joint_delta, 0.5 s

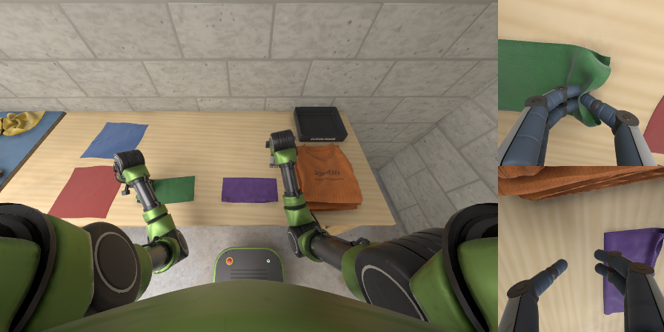R joints -14 12 111 -10 -84 -167, 562 -117 92, 0 0 -100, -100 2 0, 40, tips 0 -29 146, 12 28 146, -12 28 147. L joints 31 8 108 -34 -95 -126, 432 497 45, 0 -3 -100, -8 100 -3, 0, tips 0 7 143, 12 -9 145, -12 -8 145. Torso joints 580. Base. Head 0 58. Camera 102 1 771, 53 0 -85, 0 -100 0

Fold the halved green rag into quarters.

R500500500500500500499t500500500i500500500m500500500 L479491520471496507500t500482490i500516492m500514493
